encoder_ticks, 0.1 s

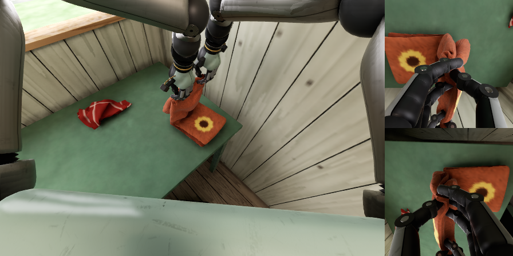R joints 115 4 -124 70 -54 31 -71, 660 3 220, 12 17 -98, -58 -79 -21, 5, tips 0 -18 143, 23 -9 142, 0 5 148, -23 -4 145. L joints 122 11 -121 98 -71 19 45, 552 94 222, 13 18 -98, 58 78 22, 2, tips 0 10 142, 23 12 139, 0 -10 150, -23 4 145. Torso joints 740. Base. Head 5 57. Camera 126 6 653, 53 4 -84, 8 -100 0
3352,2097,635,2848,1437,2395,1241,5,0,-18,143,23,-9,142,0,5,148,-23,-4,145,3434,2171,669,3161,1235,2265,2558,2,0,10,142,23,12,139,0,-10,150,-23,4,145,740,0,0,2048,2100,2700

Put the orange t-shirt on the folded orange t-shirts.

3343,2154,649,2925,1465,2333,1256,0,0,4,132,23,-13,140,0,-15,138,-23,-14,139,3428,2137,659,3178,1246,2241,2606,0,0,-9,132,23,12,140,0,15,138,-23,14,139,739,0,0,2048,2099,2698
